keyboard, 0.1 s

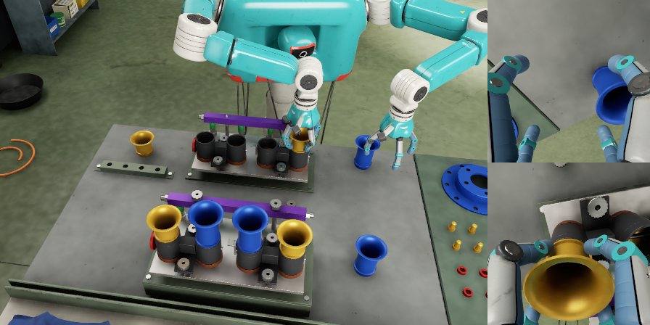R 160 774 897, 0 100 -1, -45 1 89, 49, tips 0 -30 122, 30 0 123, 0 33 123, -33 0 123. L 410 800 890, 0 100 1, -100 0 -4, 107, tips 0 60 123, 60 0 124, 0 -61 124, -61 0 123. Base. Camera 916, 0 69 72, 100 0 0

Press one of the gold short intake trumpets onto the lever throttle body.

R> z7 thumb 0 -4 0 index 4 0 0 middle 0 3 0 ring -3 0 0 L> a5 r2 w8 x15 thumb 0 -1 0 index -4 0 0 middle 0 4 0 ring 3 0 0
